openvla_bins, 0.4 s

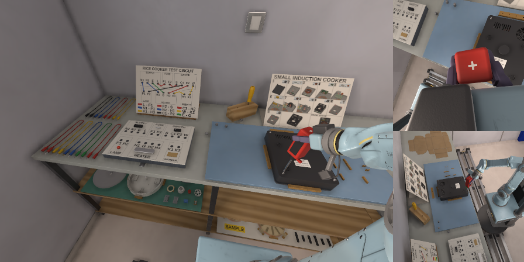R 322 22 480, -28 -5 96, 94 -23 27, 41. Base. Camera 598, 0 -74 -67

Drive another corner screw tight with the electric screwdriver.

128 131 130 128 128 128 113 128 128 128
